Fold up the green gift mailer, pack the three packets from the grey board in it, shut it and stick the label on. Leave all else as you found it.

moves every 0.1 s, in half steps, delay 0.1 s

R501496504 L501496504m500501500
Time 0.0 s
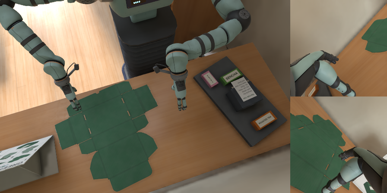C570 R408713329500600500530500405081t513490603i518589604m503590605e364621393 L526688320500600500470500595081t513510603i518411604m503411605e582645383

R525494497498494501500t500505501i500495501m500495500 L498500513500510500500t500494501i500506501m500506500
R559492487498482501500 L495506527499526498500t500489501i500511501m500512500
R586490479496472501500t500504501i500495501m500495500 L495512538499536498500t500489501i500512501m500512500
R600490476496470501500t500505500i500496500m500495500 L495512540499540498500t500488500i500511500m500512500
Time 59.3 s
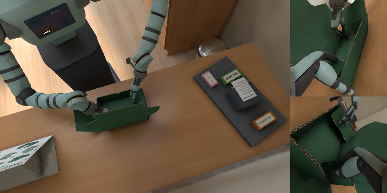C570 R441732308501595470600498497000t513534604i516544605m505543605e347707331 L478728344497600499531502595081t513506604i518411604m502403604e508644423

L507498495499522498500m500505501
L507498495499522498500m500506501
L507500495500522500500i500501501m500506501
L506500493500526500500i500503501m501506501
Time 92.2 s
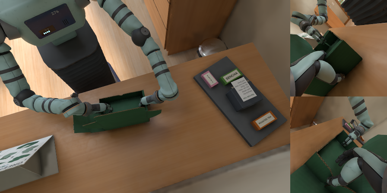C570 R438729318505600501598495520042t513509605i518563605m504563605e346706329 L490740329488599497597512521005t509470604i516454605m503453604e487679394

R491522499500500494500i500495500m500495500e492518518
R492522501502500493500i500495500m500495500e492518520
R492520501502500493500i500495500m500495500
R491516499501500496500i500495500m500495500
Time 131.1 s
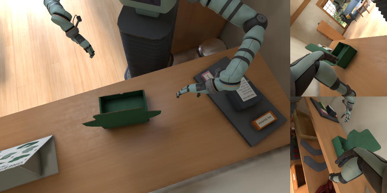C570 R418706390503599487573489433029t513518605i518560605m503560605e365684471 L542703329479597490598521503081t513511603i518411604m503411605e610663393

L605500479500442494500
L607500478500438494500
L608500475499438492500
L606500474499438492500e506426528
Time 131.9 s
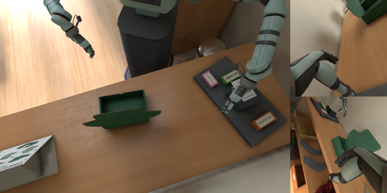C570 R419706390502599487573489433029t513518605i518560605m503560605e365685471 L590705317503598482558513580081t513511603i518411604m503411605e617638409

L610500475499436492500
L609500473501438491500
L611500472501438491500
L611500472499436492500
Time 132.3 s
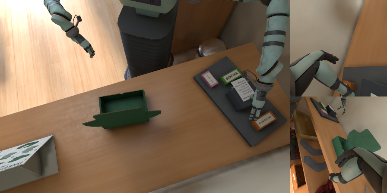C570 R419706390502599487573489433029t513518605i518560605m503560605e365685471 L615706312516598487516510598081t513511603i518411604m503411605e617637408

L609504473499434492500
L600512476499436492500
L567536484499440492500
L529554492501450491500
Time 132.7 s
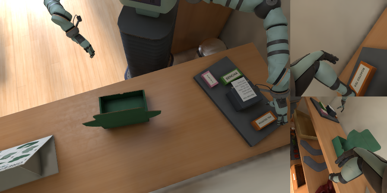C570 R419706390502599487573489433029t513518605i518560605m503560605e365685471 L637708307524597497469511595081t513511603i518411604m503411605e616648403

L507536495500470494500
hold
L497500503
hold
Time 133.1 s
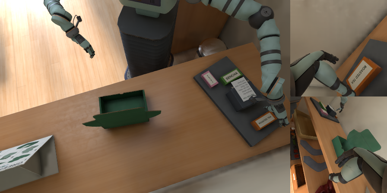C570 R419706390502599487573490433029t513518605i518560605m503560605e365684471 L640715306527596501453512587081t513511603i518411604m503411605e613657398

hold
hold
L498496501
L498496501
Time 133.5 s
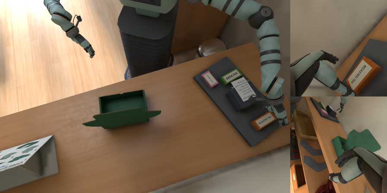C570 R419706390502599487573490433029t513518605i518560605m503560605e365684471 L640715306527596502453512587081t513511603i518411604m503411605e613657398

hold
hold
L498514501t500490502i500504501m500505500
L497532499
L497540499500502500500t500491501i500505501
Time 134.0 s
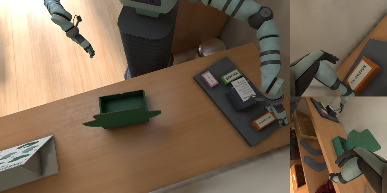C570 R419706390502599487573489433029t513518605i518560605m503560605e365684471 L640717306527596502453512587081t513509603i518412605m503412605e613658398

L500540500t500495500i500506500m500505500
L501542502t500496500m500505500
L499540503t500496500i500504500m500505500
L499536503t500495500i500505500m500505500
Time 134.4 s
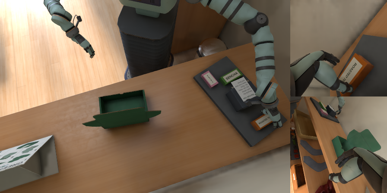C570 R419706390502599487573490433029t513518605i518560605m503560605e365684471 L639727305527596502454511588068t513500605i517420605m503418605e611664396

L499532503t500495500i500505500m500505500
L499518503t500495500m500505500
Lt500496500i500504500m500505500
Lt500496500i500505500m500505500
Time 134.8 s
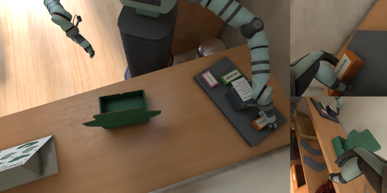C570 R419706390502599487573490433029t513518605i518560605m503560605e365685471 L639734305527596501454512588058t513494605i517425605m503424605e609669395

Lt500496500i500505500m500505500
Lt500496500i500505500m500505500
Lt500496500i500505500m500505500
Lt499500500i500501500m501500500
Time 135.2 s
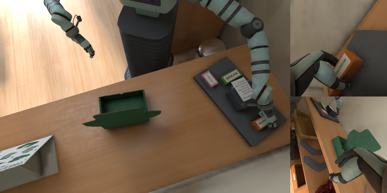C570 R419706390502599487573490433029t513518605i518560605m503560605e365684471 L639734305527596501454512588048t513491605i517430605m503430605e609669395

Lt500492500i500504500m500502500
Lt501485498i500508499m500504499
L499490503t501479497i500512499m500506499
L499466503t501481497
